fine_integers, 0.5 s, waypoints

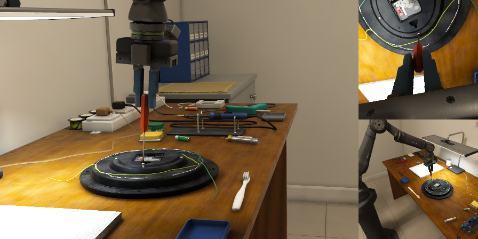R 534 348 177, 9 6 -99, -70 -71 -10, 15. Camera -368 753 326, 87 -46 -19, -48 -88 -5
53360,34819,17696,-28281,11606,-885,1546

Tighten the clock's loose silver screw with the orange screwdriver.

53258,34733,17605,-28059,12167,-852,656
